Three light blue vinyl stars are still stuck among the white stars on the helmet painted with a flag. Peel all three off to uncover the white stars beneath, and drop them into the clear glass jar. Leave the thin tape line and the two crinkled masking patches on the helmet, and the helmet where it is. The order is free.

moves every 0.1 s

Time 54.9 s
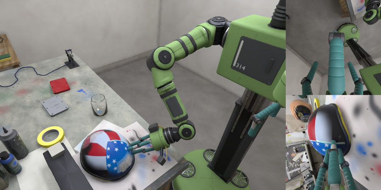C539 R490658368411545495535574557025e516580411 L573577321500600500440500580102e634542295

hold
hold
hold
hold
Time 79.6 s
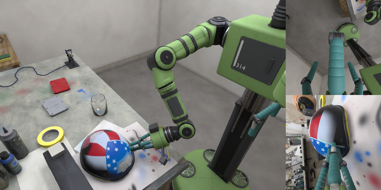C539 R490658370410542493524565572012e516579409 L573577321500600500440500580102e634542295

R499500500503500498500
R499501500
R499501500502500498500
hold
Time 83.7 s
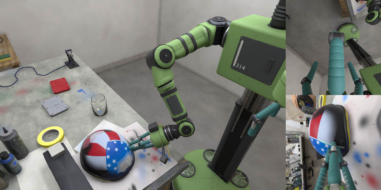C539 R490658370410543491522563575016e516578410 L573577321500600500440500580102e634542295

R500501500
hold
R498501500
R498501500
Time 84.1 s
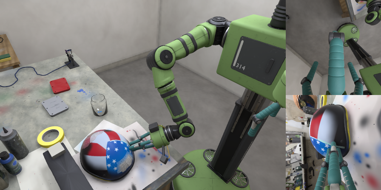C539 R490658370410541490521563574016e516579410 L573577321500600500440500580102e634542295

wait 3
R500500501
R501500501
R501500500
hold
R500501499
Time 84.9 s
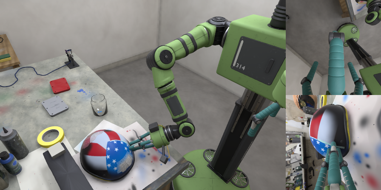C539 R490658370410542490521563574016e516578410 L573577321500600500440500580102e634542295

R499501499
hold
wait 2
R499501500500500500497
hold
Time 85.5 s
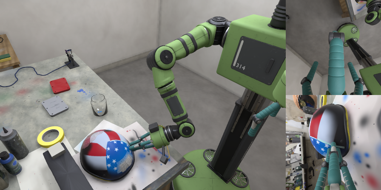C539 R490658370410542490521563574014e516579409 L573577321500600500440500580102e634542295

hold
hold
hold
hold
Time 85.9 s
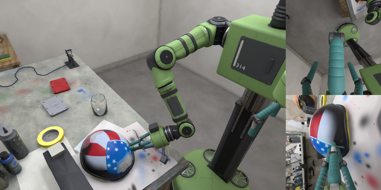C539 R490658370410541490521564574013e516579409 L573577321500600500440500580102e634542295

hold
R499501500500499502500
R499501500499499503500
R499501500499499505500
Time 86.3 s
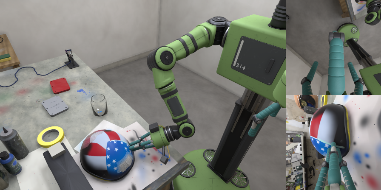C539 R490658370409540489519564574013e516579409 L573577321500600500440500580102e634542295

R499501500499499505500
R499501500499499504500
hold
hold
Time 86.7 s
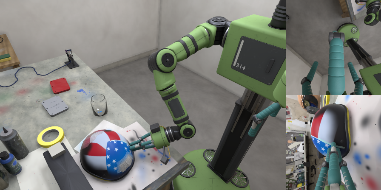C539 R490658370407536488516566574013e517581409 L573577321500600500440500580102e634542295

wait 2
R500500500
R502499500499501500507
R502499498494503497500
R502499495487507494500
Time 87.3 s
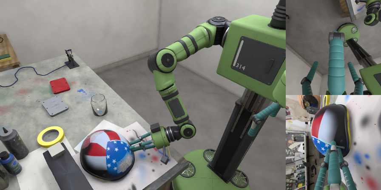C539 R490658370407536488516566573020e517581409 L573577321500600500440500580102e634542295

R502500492482509492500
R502500491480510491500
R501500493485508493500
hold
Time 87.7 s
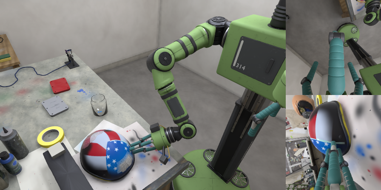C539 R491658368410542490529577557020e516581411 L573577321500600500440500580102e634542295

hold
hold
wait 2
R499501500
R498501500
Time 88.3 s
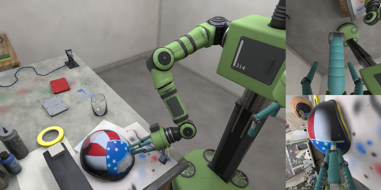C539 R491658367410543490531578554020e516581411 L573577321500600500440500580102e634542295

R497502500
hold
hold
hold
hold
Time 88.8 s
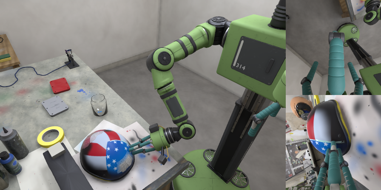C539 R490658367410543490531578554020e516582411 L573577321500600500440500580102e634542295

hold
hold
R498501499
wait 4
R499501500500500500496
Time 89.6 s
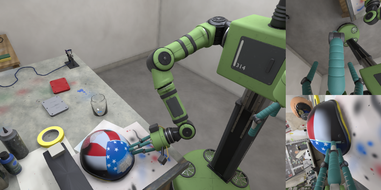C539 R490658367410543490531578554019e516582411 L573577321500600500440500580102e634542295

hold
hold
hold
hold
hold
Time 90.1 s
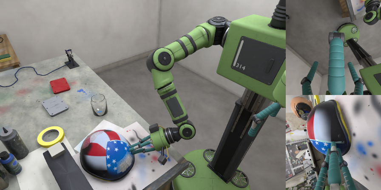C539 R490658367410543490531578554016e516582411 L573577321500600500440500580102e634542295

R499500500500500500504
hold
hold
R498500500
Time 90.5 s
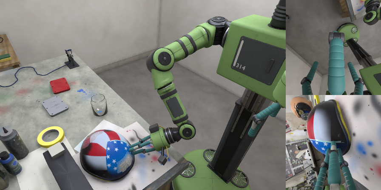C539 R490658367410543490531578554020e516582411 L573577321500600500440500580102e634542295

hold
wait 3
R498500500500500500497
hold
hold
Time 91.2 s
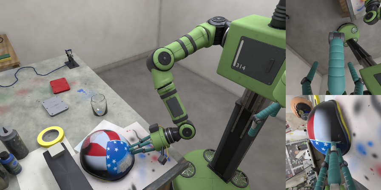C539 R490658367410543490531578554017e516582411 L573577321500600500440500580102e634542295

hold
hold
hold
R499501500499499504500
R500501500498499508500
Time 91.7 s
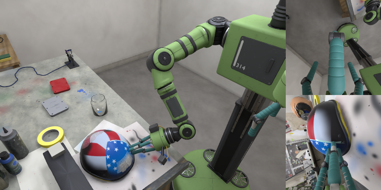C539 R490658367410542490530578554017e516582411 L573577321500600500440500580102e634542295

R500501500498499508500
R500501500498499506500
hold
hold
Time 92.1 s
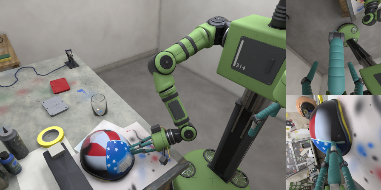C539 R490658367407536488525581553017e517584410 L573577321500600500440500580102e634542295

hold
hold
hold
hold
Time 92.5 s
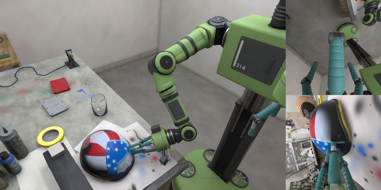C539 R490658367407535488524581553017e517584410 L573577321500600500440500580102e634542295

hold
hold
hold
hold
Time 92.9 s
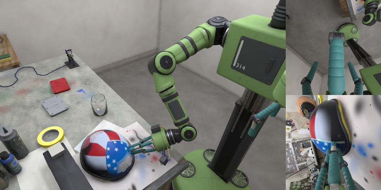C539 R490658367407535488524581553017e517584410 L573577321500600500440500580102e634542295

hold
hold
hold
hold
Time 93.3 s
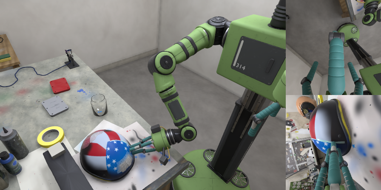C539 R490658367407535488524581553017e517584410 L573577321500600500440500580102e634542295

hold
hold
hold
hold
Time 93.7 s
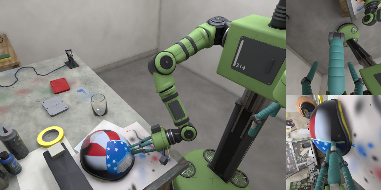C539 R490658367407535488524581553017e517584410 L573577321500600500440500580102e634542295

hold
hold
hold
hold
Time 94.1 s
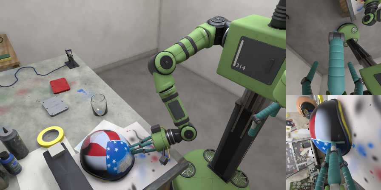C539 R490658367407535488524581553017e517584410 L573577321500600500440500580102e634542295

hold
hold
hold
hold
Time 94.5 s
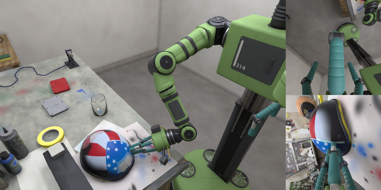C539 R490658367407535488524581553017e517584410 L573577321500600500440500580102e634542295

hold
hold
hold
hold
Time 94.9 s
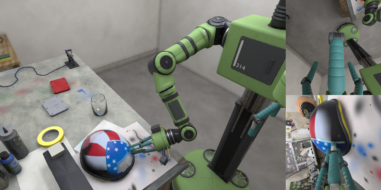C539 R490658367407535488524581553017e517584410 L573577321500600500440500580102e634542295

hold
hold
hold
hold
